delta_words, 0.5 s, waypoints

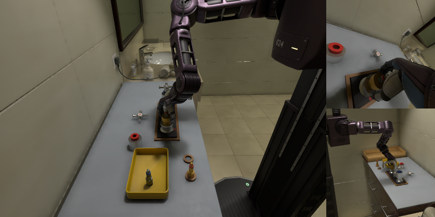R 2 410 572, 0 100 -1, -61 1 79, 46, tips 13 10 104, 20 69 105, 5 69 105, -9 34 56, -18 33 50. Base. Camera 1321, -2 54 84, 100 3 0

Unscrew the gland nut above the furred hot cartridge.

R up 1 away 2 tipaway 1 cw 63 close 1t500500500m500500500r500500500l500500500 B500500500
